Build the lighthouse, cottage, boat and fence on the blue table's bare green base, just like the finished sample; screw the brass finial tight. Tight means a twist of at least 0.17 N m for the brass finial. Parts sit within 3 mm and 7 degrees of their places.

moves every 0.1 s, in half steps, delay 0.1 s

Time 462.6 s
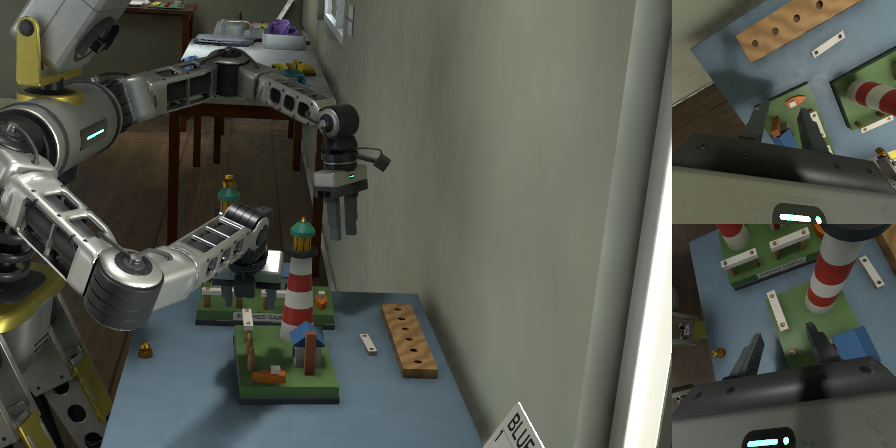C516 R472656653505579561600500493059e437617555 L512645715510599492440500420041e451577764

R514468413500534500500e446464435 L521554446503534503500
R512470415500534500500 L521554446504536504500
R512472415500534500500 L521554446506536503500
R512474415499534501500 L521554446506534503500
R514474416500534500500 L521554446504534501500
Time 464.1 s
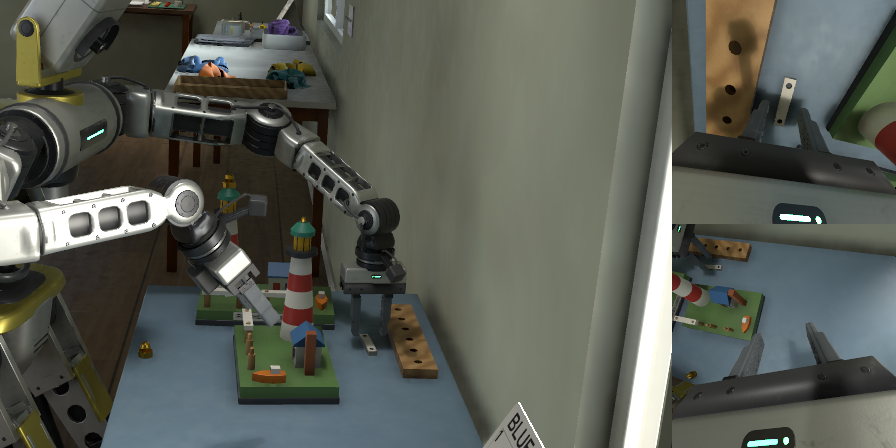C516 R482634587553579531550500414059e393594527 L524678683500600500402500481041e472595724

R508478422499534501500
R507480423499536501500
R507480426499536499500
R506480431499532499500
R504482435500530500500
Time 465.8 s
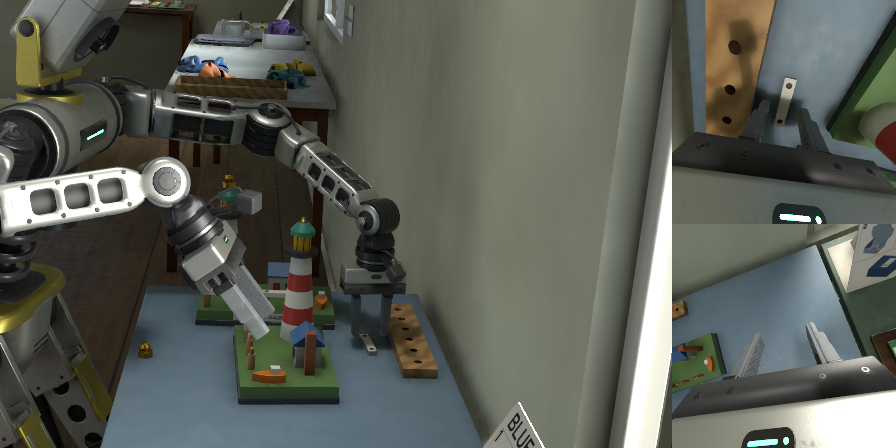C516 R485624551562579498496500400059e384589526 L524679683500600500402500481036e472596723

L500524500
L500514500
hold
hold
hold
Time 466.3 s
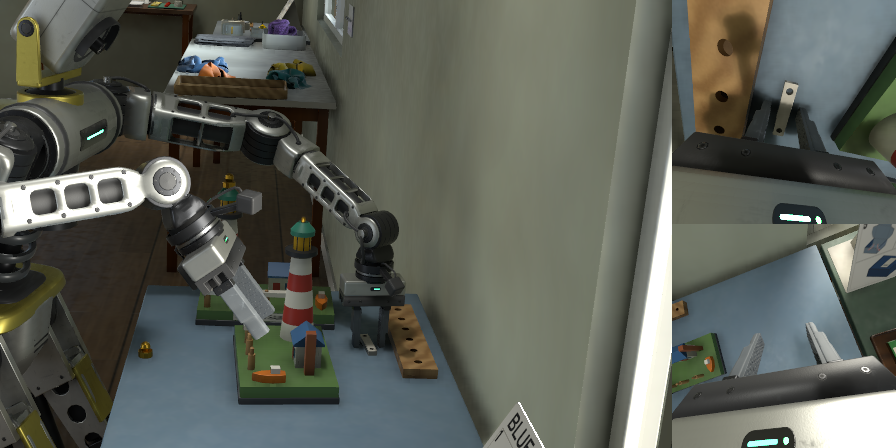C516 R485624551562579498497500400059e384589526 L524684683500600500402500481036e472599722

L500500500500500500464
hold
hold
hold
L501490499
L501472493
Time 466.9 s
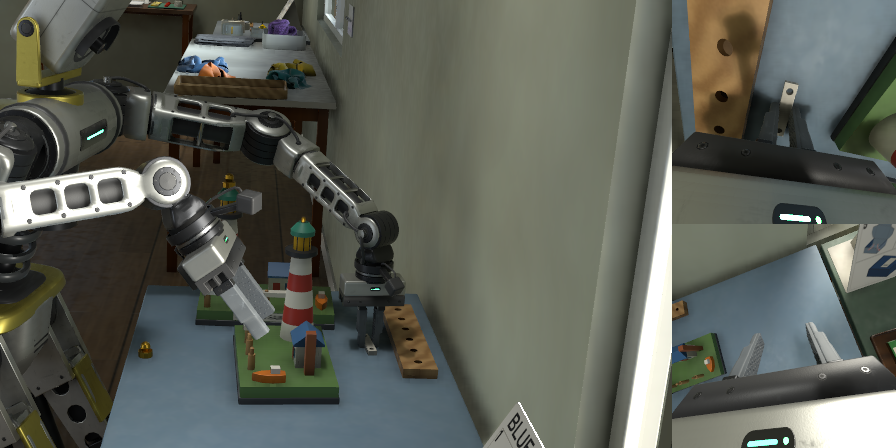C516 R485624551562579498497500400059e384589526 L524684683500600500402500481015e472599722

L501452476
L500438450500502500500
L493432429
R500500500 L484432421500502500500
L470434421500502500500
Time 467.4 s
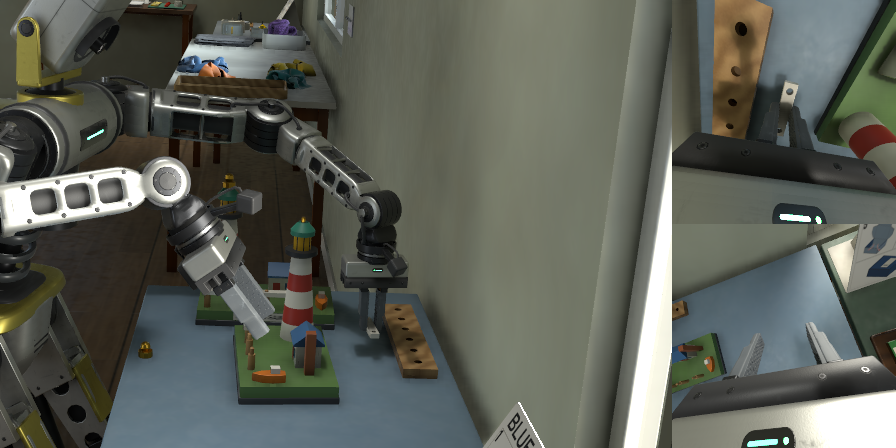C516 R485624551562579498497500400059e384589526 L524671673500600500402500482015e473592718

L455440426500502500500
L438448432500502500500
L424456441e498456490
L413466450499502501500
L404478458499502501500
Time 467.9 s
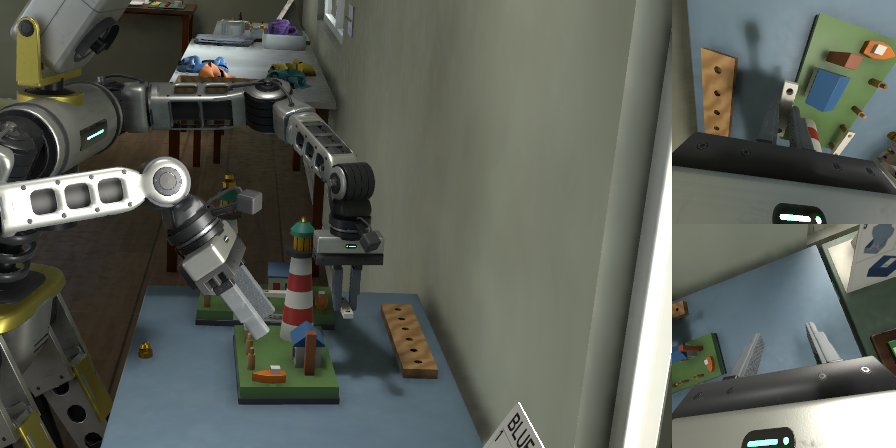C516 R485624552562579498497500400059e384589526 L510655653501600500401501484015e473581713

L400492465
L398506471501502501500
L403524477501504501500
L416544481
L440554484
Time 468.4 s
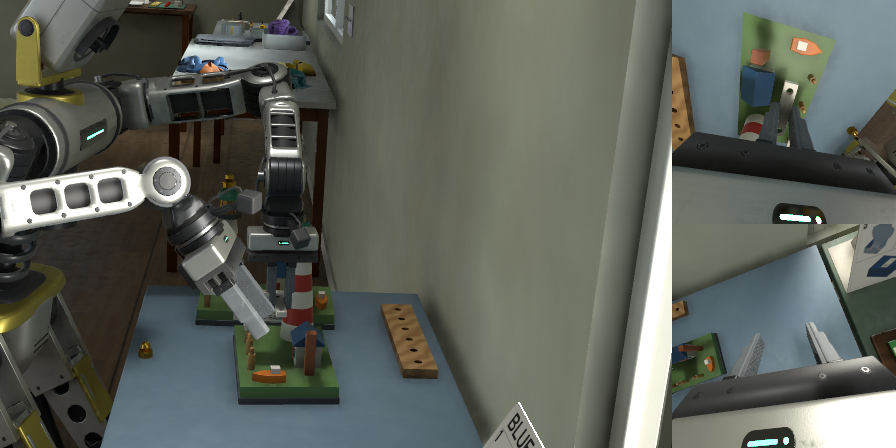C516 R485624551562579498497500400059e384589526 L483655644501600500401501486015e473576711

L470548491
L489534497
hold
L500504500
hold
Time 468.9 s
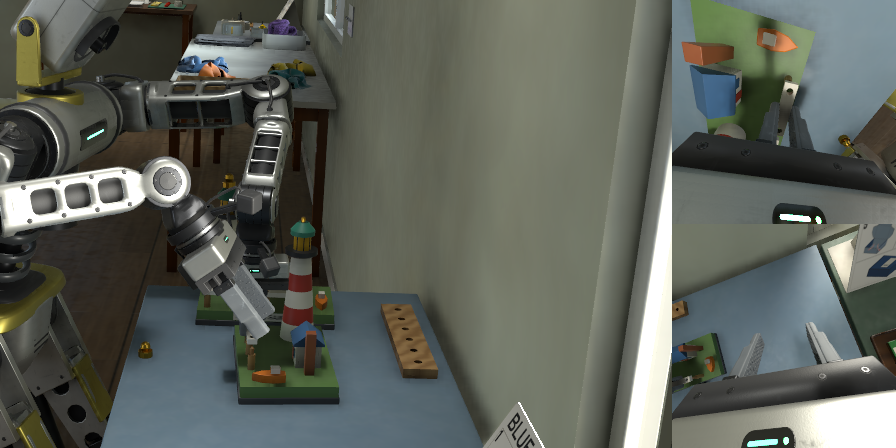C516 R485624552562579498497500400059e384589526 L474665642500600500401500486015e473581708

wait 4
L501506499
L501512499e500502494
L500514500e500502494
L500514500
L500516500
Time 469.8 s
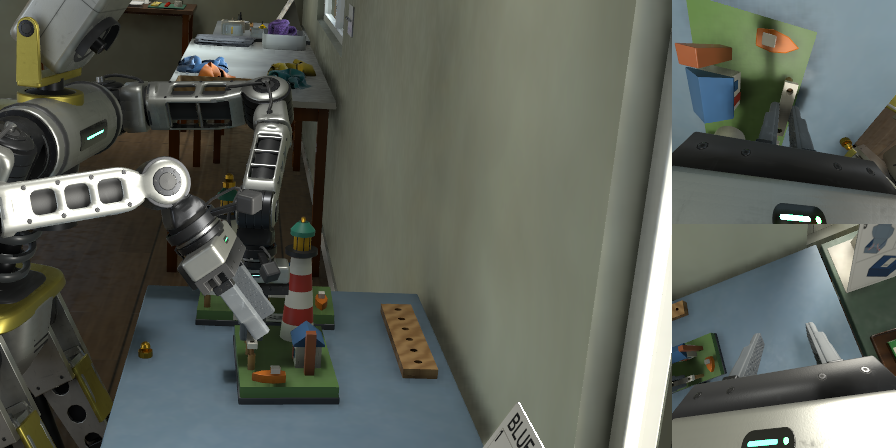C516 R485624551562579498496500400059e384589526 L474667642500600500401500487015e473581707

L500518500
L500512500
hold
hold
L500504500500502500530
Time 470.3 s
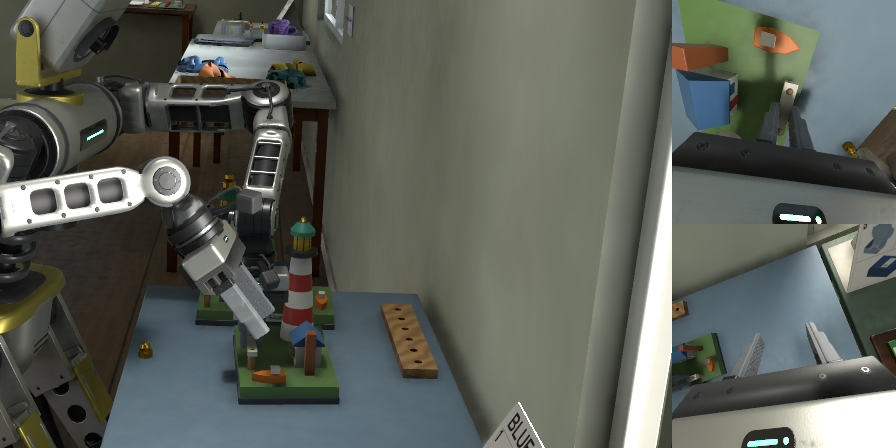C516 R485624552562579498497500400059e384589526 L474670642500600500401500487015e473583707

hold
hold
hold
L499490501
L500474500
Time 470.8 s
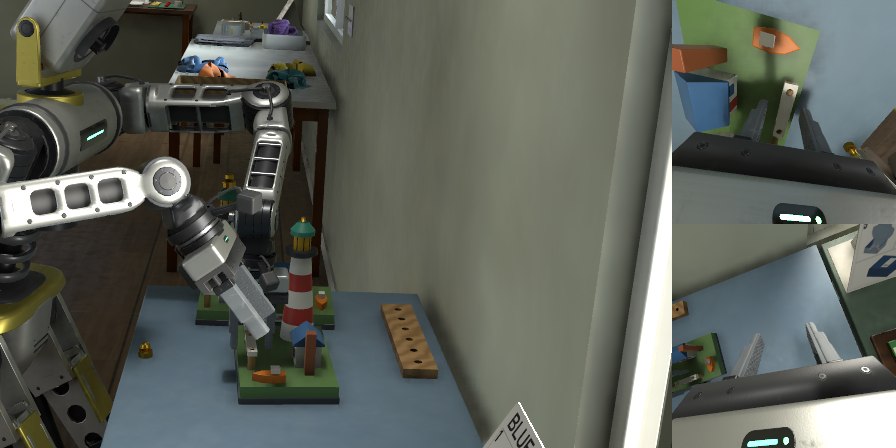C516 R485624552562579498497500400059e384589526 L474671642500600500401500487045e473583706

L496458502500494500500
L486446503500486500500
L466446509500478500500
L444458518499472501500
L427478524500470500500
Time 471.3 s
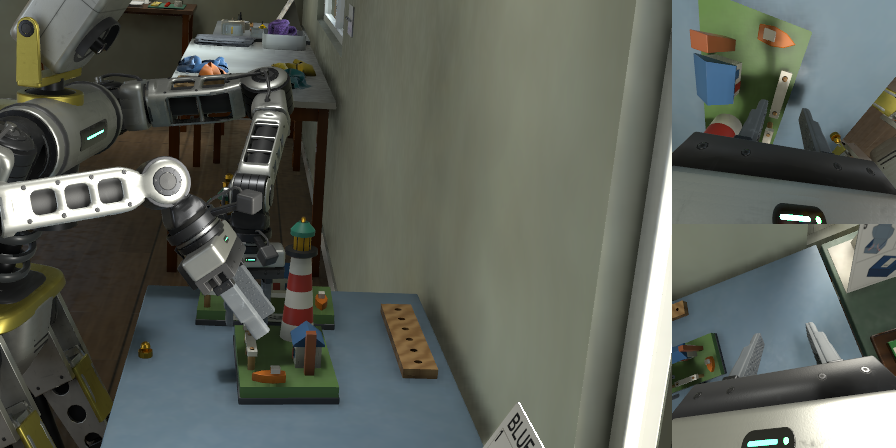C516 R485624551562579498497500400059e384589526 L470660643500600500403500478045e473576709

L420498526500468500500e494476503
L417518526501466501500
L418530524501466501500
L421540524500468500500
L426548526500468500500
